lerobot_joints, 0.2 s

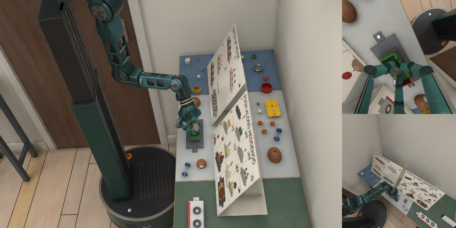R joints 28 -7 103 -27 -66 -136, 334 -189 50, 0 0 -100, -38 93 0, 20, tips 0 -19 154, 11 6 150, -21 12 154. Torso joints 813. Base. Camera 297 -1343 1417, -3 68 -73, 99 -10 -12
{"j1.pos": 28.3, "j2.pos": -6.7, "j3.pos": 103.3, "j4.pos": -26.7, "j5.pos": -66.1, "j6.pos": -136.2, "grip.pos": 14, "thumb_x.pos": 0.0, "thumb_y.pos": -18.7, "thumb_z.pos": 154.0, "index_x.pos": 10.5, "index_y.pos": 6.1, "index_z.pos": 149.7, "middle_x.pos": -20.8, "middle_y.pos": 12.0, "middle_z.pos": 154.0, "t1.pos": 813.5, "forward.pos": 0.0, "left.pos": 0.0, "turn_left.pos": 0.0}

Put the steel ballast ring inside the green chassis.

{"j1.pos": 28.2, "j2.pos": -6.8, "j3.pos": 102.7, "j4.pos": -26.8, "j5.pos": -65.6, "j6.pos": -135.7, "grip.pos": 3, "thumb_x.pos": 0.0, "thumb_y.pos": -12.2, "thumb_z.pos": 151.5, "index_x.pos": 10.2, "index_y.pos": 5.8, "index_z.pos": 150.3, "middle_x.pos": -12.7, "middle_y.pos": 8.0, "middle_z.pos": 151.0, "t1.pos": 813.4, "forward.pos": 0.0, "left.pos": 0.0, "turn_left.pos": 0.0}
